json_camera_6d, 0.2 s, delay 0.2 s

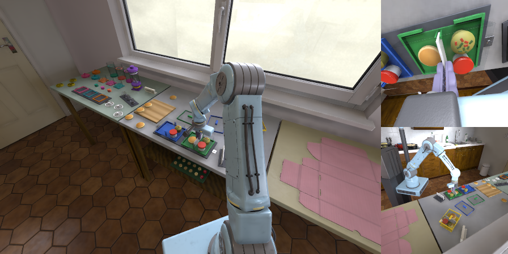R 42 52 833, 1 74 67, 85 35 -39, 2. Base. Head -18 42. Camera 1461, 0 -74 -67
{"arm": {"position": [0.042, 0.052, 0.833], "rotation": [0.520, -0.576, 0.631, 0.854, 0.346, -0.388], "gripper": 0.002}, "base": [0.000, 0.000, 0.000], "head": [-0.314, 0.732]}

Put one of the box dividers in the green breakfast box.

{"arm": {"position": [0.042, 0.058, 0.839], "rotation": [0.520, -0.576, 0.631, 0.854, 0.346, -0.389], "gripper": 0.000}, "base": [0.000, 0.000, 0.000], "head": [-0.314, 0.732]}
